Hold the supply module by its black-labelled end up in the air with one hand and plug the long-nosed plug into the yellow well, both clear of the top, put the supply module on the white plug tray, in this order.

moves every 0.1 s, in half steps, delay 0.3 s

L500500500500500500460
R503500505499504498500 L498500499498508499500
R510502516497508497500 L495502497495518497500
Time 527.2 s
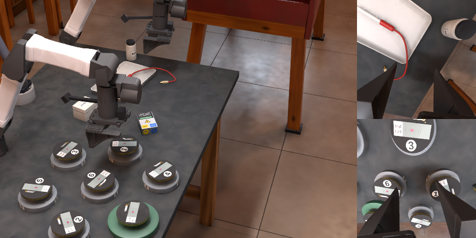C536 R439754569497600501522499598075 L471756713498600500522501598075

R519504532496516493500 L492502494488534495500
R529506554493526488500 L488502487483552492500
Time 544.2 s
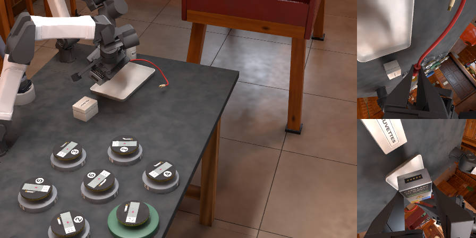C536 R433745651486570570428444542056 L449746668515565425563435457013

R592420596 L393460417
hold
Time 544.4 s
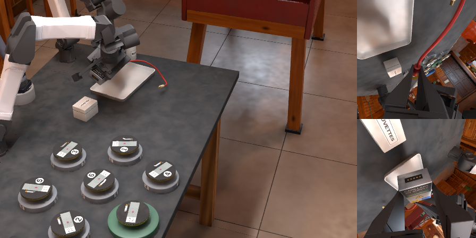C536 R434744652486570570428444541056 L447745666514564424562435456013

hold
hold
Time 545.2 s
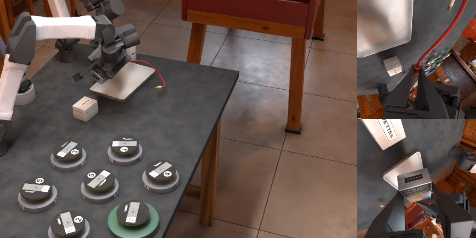C536 R434744652487570570428445541056 L447745664514564424562435456013

R507478512509502494500 L506498500497502497500
R499482504504504501500 L517502510501498496500
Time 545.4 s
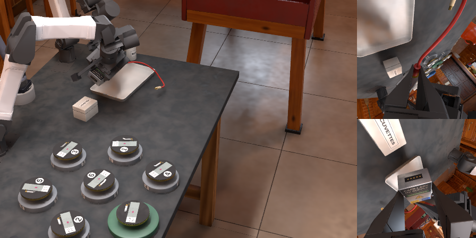C536 R432745650485571569429444543056 L445746663516566426562435456013

R489484499501504504500 L523504517502494493500
R487484499501502504500 L521504515503494495500
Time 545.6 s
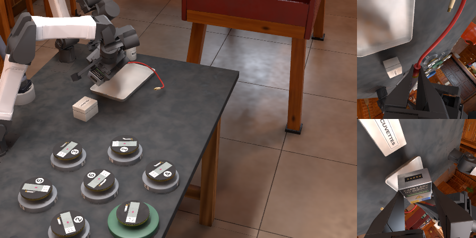C536 R432745650484572568430444543056 L446746663517566427562435456013

R488484501 L518502514
R494480510506500500500 L508500506501498498500
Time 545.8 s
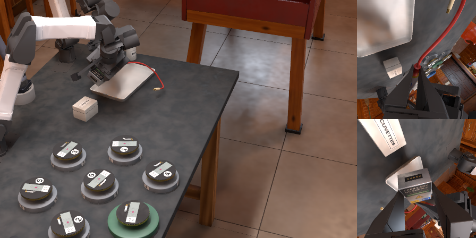C536 R432745650485572568430443544056 L446746664517566427562435456013

R504478514509500495500 L501496498498502499500
R506478513509500495500 L501498498
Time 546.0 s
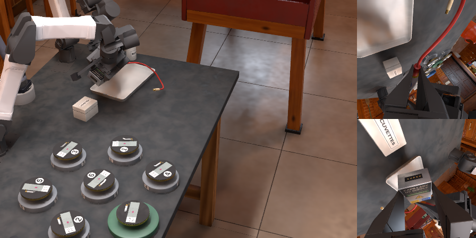C536 R432745649485572568431444545055 L447746664518566427562435456013

L501498498
hold
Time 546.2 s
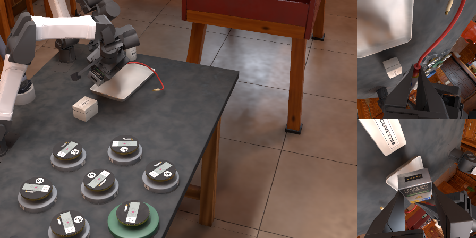C536 R432745650485572568430444544055 L446746664517566427562435456013

hold
hold
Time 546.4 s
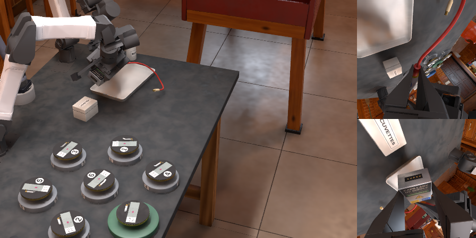C536 R432745650485572568430444544055 L446746664517566427561435456013

L502498499498500499521
hold
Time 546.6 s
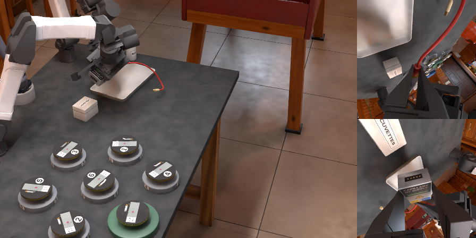C536 R432745650485572568430444544055 L446746664517566427561435456013

hold
hold
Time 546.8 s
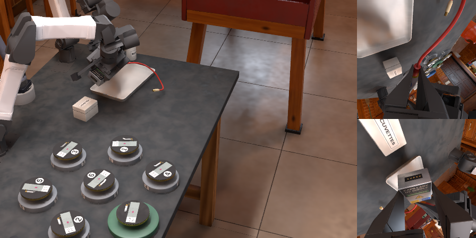C536 R432745650485572568430444544055 L446746664517566427561435456013

L501492504
L499486513
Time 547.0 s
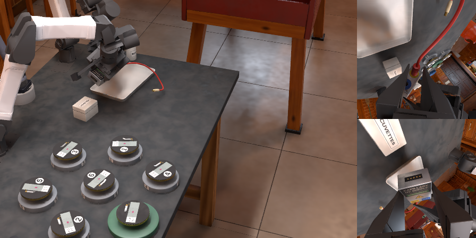C536 R432745650485572568430444544055 L446746664517565426561434456034

L488476526
L477464539
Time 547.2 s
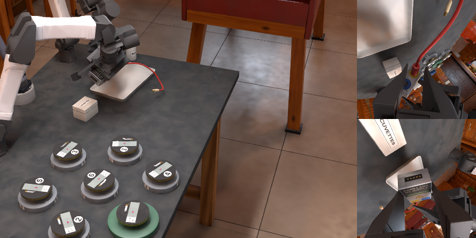C536 R432745650485572568430444544055 L446746664517566426561435456034

R507482519508500492500 L456462553
R514488527505498488500 L432474562
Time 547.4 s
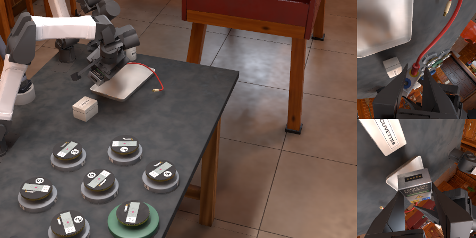C536 R432745650485572568430444544055 L446746665517565426561434456034

R522498544501496481500 L410488567
R531508562495494472500 L403502570
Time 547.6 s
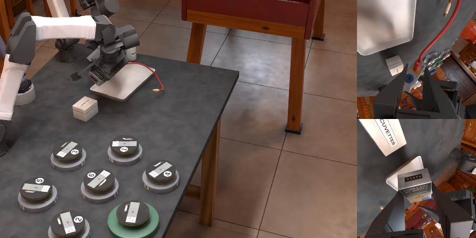C536 R432745650485572568430444544055 L444743669517565426562434456034

R540516580491494465500 L413508561
R545524591490494461500 L433508545
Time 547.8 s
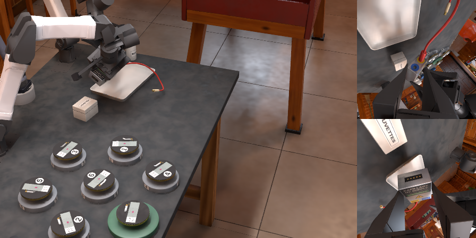C536 R433746651487573567429446545055 L438739674518565426561433457034

R543528590490492463500 L460506529
R539530585491492465500
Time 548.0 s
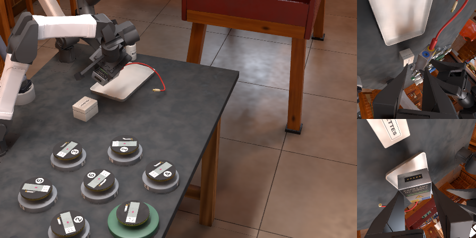C536 R436749656491577563425453546055 L429738681518564425561433457034

R534530572494494471500
R532534558500496475500 L497506503
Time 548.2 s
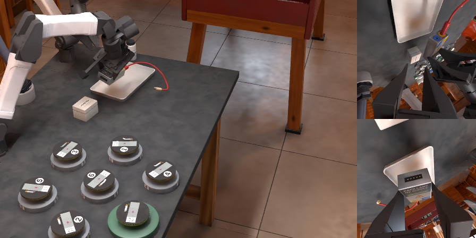C536 R440753663498582558419465548055 L422739686518564426561433457034

R526534543503496481500 L497506503
R519530534
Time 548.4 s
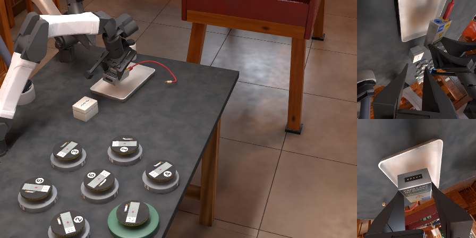C536 R443759670505585552415476547055 L420738687518565426561434457034

R515524525
R513516519
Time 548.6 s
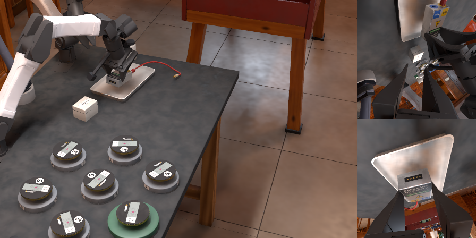C536 R445765674509587549414483547055 L420738688518564425561433457034

R512510515
R507512511
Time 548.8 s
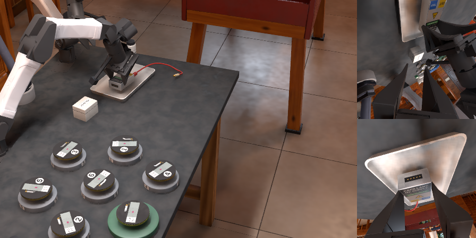C536 R445770676511587548413486547055 L420739688518565426561434457034

R500512508
R501512504501500498500
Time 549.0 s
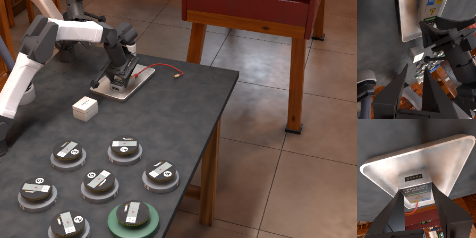C536 R446773677512586549412486546055 L420739688518565426561434457034

hold
hold
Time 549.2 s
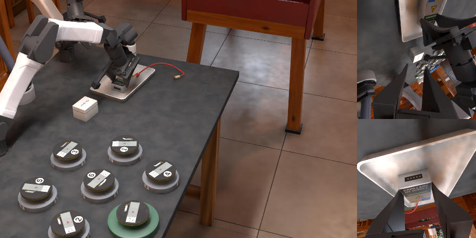C536 R447773678514585550412487546055 L420739688518565426561434457034

hold
R501512504502498499515
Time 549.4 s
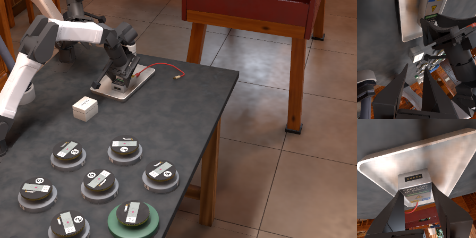C536 R447773678514585550412488546055 L420739688518565426561434457034

hold
hold
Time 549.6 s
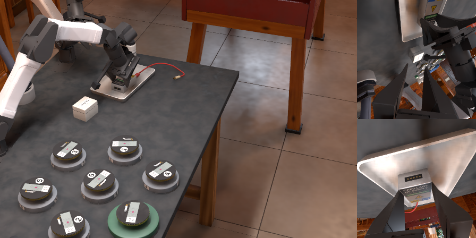C536 R447773678515585550412488546055 L420739688518565426561434457034

hold
hold
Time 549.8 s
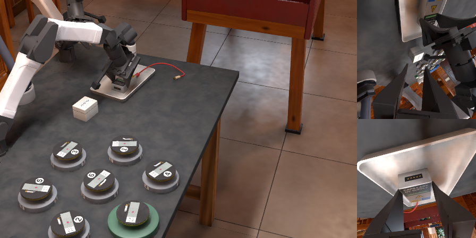C536 R448773678515585551412488546069 L420739688518565426561434457034

hold
R498510501
R498500501
R496486501
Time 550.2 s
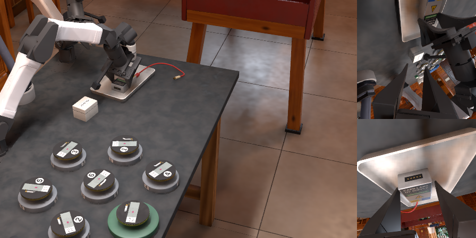C536 R447773678515585551412488546070 L420739688518565426561434457034

R498460499
R496432499
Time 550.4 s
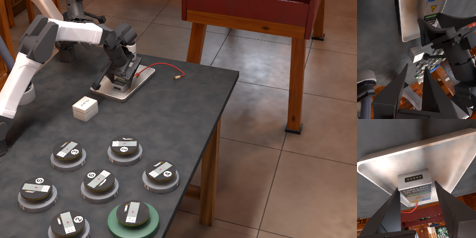C536 R448773678515585551412488546070 L420739688518565426561434457034

R497404497
R497392497
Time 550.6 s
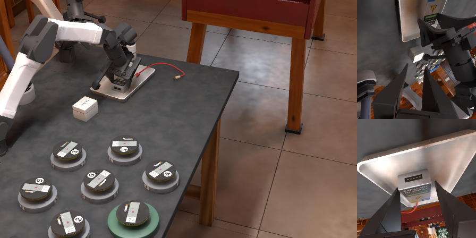C536 R447772677514585550412488546070 L420739688518565426561434457034

R497406497
R497428495
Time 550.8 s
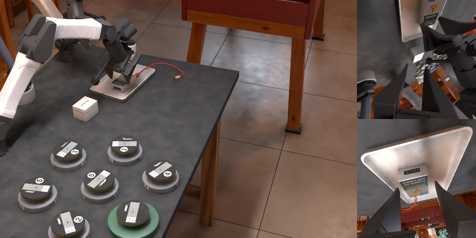C536 R447766677514586550412487546070 L420739688518565426561434457034

R497456495
R498476499
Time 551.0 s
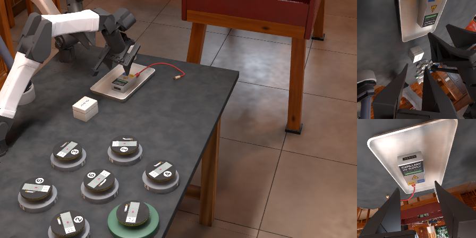C536 R447757677514585550412488546070 L420739688518565426561434457034

hold
hold
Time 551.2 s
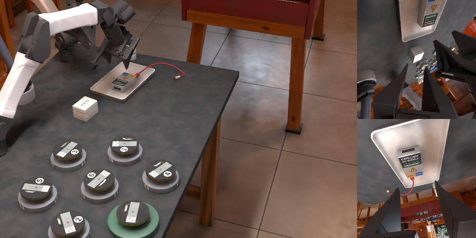C536 R447751676514585550412488546070 L420739688517565426561434457034

hold
hold
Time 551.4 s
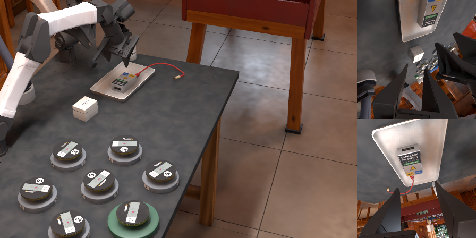C536 R446750676514585550412488545070 L420739688518565426561434457034

hold
hold
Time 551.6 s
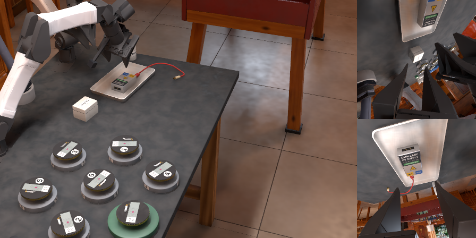C536 R446750676514585550412488546070 L420739688517565426561434457034

hold
hold
